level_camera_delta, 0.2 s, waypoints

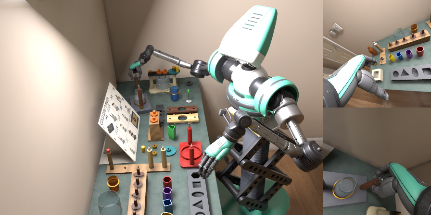R -246 1062 2002, 1 100 1, -97 1 24, 17, tips 14 31 124, 24 63 125, 6 64 125, -10 40 61, -21 40 55. L 131 917 978, 0 100 0, 91 0 41, 96, tips 15 12 123, 21 -106 124, 4 -106 125, -12 -107 122, -28 -104 102. Base. Camera 1226, -4 54 84, 100 8 0

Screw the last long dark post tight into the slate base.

R499499499500551500485t502515495i499493498m499492497r500501497l500501498 L500500500 B500500500
